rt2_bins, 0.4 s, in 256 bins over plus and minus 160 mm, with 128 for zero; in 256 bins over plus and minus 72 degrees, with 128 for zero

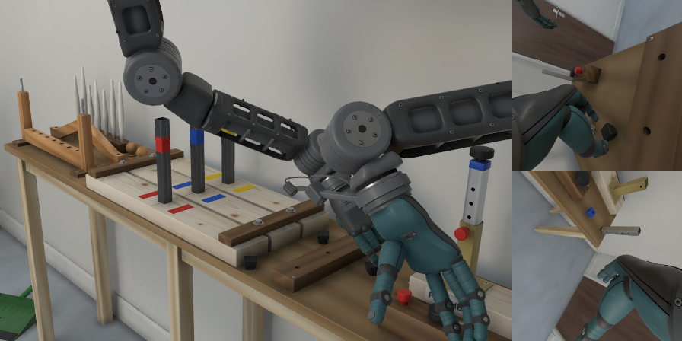R -235 -246 197, -76 -11 -64, 45 -79 -41, 96, tips 15 -12 123, 21 106 124, 4 106 125, -13 107 122. L 230 -161 43, 23 -44 -87, 88 47 0, 23, tips 15 -20 124, 15 -74 125, 6 -43 74, -10 -40 66. Base. Camera -816 -216 565, 91 25 -33, 27 -96 1

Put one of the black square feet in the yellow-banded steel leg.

0 128 128 128 128 128 128 0 128 128 128 128 128 128 128 128 128 128 128 128 130 125 115 128 128 128 194 128 128 128 128 129 128 128 128 128 128 128 128 128 128 128
